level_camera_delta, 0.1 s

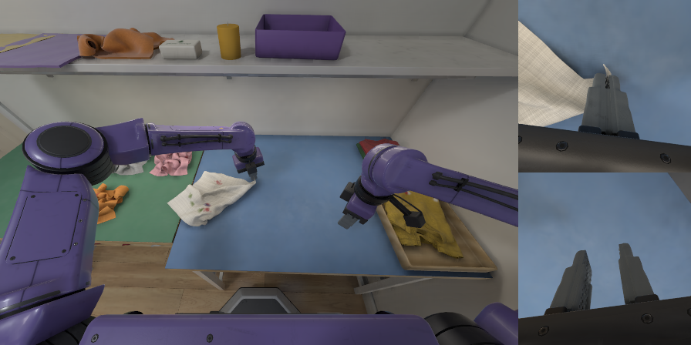R 242 443 209, 0 100 0, -62 0 -79, 32. L -23 517 420, 13 98 12, 94 -17 29, 2. Base. Head 0 50. Camera 555, 0 77 64, 100 0 0

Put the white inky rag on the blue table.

R512500496500506500500 L547500500504496495498 B500500500
